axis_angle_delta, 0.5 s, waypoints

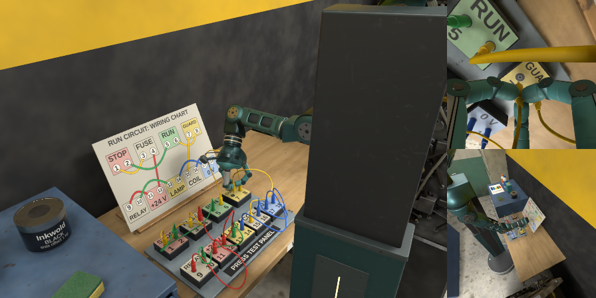R 55 421 76, 0 0 -100, 98 19 0, 7, tips 0 -13 136, 8 5 134, -12 7 136. Base. Camera -763 -89 757, 73 48 -48, 53 -85 -4

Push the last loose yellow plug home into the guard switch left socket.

position: 0.0 0.2 0.0; rotation: 0.98 -0.17 -0.05 0.2; gripper: 0.0; thumb: 0.0 0.4 -0.2; index: -0.3 -0.3 -0.2; middle: 0.6 -0.4 -0.4
base: 0.0 0.0 0.0
